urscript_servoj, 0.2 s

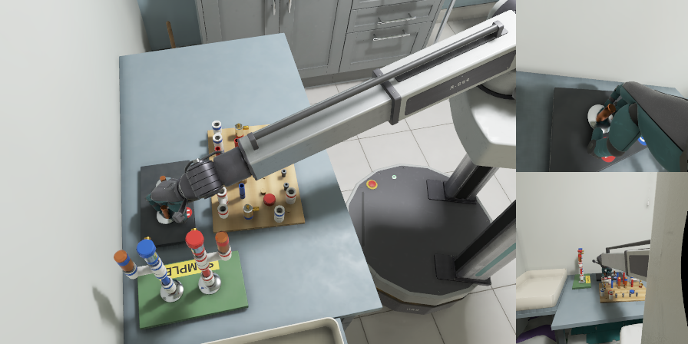R joints -28 78 309 -30 -50 66, 849 373 841, 6 15 -99, 93 -36 1, 20, tips 16 20 106, 17 77 105, 7 33 71, -7 29 64, -18 31 57. Torso joints 702. Base. Camera 535 835 1803, 9 -54 -84, -99 -13 -2
servoj([-0.4973, 1.3585, 0.309, -0.5173, -0.8666, 1.1541])
rq_move(201)
set_thumb([0.016, 0.020, 0.106])
set_index([0.017, 0.077, 0.105])
set_middle([0.007, 0.033, 0.071])
set_ring([-0.007, 0.029, 0.064])
set_little([-0.018, 0.031, 0.057])
set_torso([0.702])
set_base([0.000, 0.000, 0.0000])

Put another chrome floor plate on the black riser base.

rq_move(191)
set_thumb([0.016, 0.017, 0.108])
set_index([0.016, 0.080, 0.107])
set_middle([0.007, 0.033, 0.074])
set_ring([-0.008, 0.030, 0.067])
set_little([-0.018, 0.031, 0.060])
set_base([0.000, 0.000, 0.0001])
